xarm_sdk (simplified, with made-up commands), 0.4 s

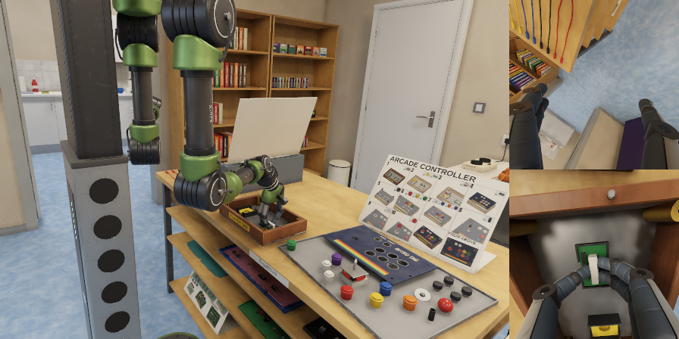R 443 -42 833, -1 2 -100, -100 0 1, 6, tips 0 -12 145, 12 11 146, -12 12 146. L 165 596 1001, 16 53 -83, -85 -36 -39, 126, tips 0 75 145, 12 -74 147, -12 -74 147. Base. Camera -237 -890 1366, 55 78 -29, 82 -57 4
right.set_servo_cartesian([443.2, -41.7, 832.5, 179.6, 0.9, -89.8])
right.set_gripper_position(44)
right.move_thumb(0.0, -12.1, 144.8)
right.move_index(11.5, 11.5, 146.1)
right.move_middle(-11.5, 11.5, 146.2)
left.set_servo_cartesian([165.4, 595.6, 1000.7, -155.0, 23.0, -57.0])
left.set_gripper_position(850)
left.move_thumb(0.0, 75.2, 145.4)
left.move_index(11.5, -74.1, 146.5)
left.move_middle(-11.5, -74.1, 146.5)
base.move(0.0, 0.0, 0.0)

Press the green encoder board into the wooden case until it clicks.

right.set_servo_cartesian([441.3, -41.8, 820.7, 179.4, 0.9, -89.8])
right.set_gripper_position(0)
right.move_thumb(0.0, 1.6, 139.0)
right.move_index(11.5, -0.4, 141.2)
right.move_middle(-11.5, -0.5, 141.3)
left.set_servo_cartesian([165.0, 595.5, 1000.8, -155.0, 23.0, -57.0])
base.move(0.0, 0.1, 0.0)
